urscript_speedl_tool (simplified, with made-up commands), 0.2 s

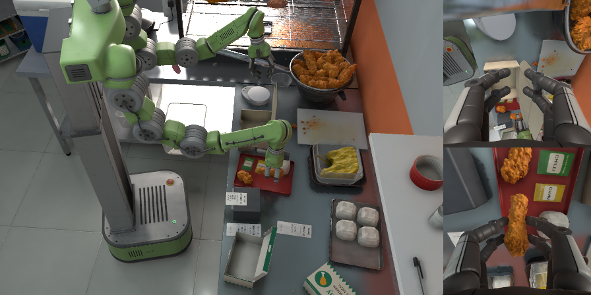R 196 1306 955, 2 100 2, 22 -2 97, 25, tips 18 -21 144, 18 20 145, -18 24 145, -18 -28 146. L 175 1153 1376, 22 96 -16, 97 -24 -10, 23, tips 18 19 146, 18 -19 147, -18 -19 146, -18 19 147. Base. Camera 1391, 0 77 64, 100 1 0

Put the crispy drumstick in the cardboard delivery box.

right: speedl(in_tool([0.157, 0.137, -0.020, -0.22, -0.07, 0.08]), a=5)
right: rq_move(236)
right: set_thumb([0.000, 0.000, 0.000])
right: set_index([0.000, 0.000, 0.000])
right: set_middle([0.000, 0.000, 0.000])
right: set_ring([0.000, 0.000, 0.000])
left: speedl(in_tool([0.000, 0.000, 0.000, 0.00, 0.00, 0.00]), a=5)
left: rq_move(209)
left: set_thumb([0.000, 0.000, 0.000])
left: set_index([0.000, 0.000, 0.000])
left: set_middle([0.000, 0.000, 0.000])
left: set_ring([0.000, 0.000, 0.000])
set_base([0.000, 0.000, 0.00])
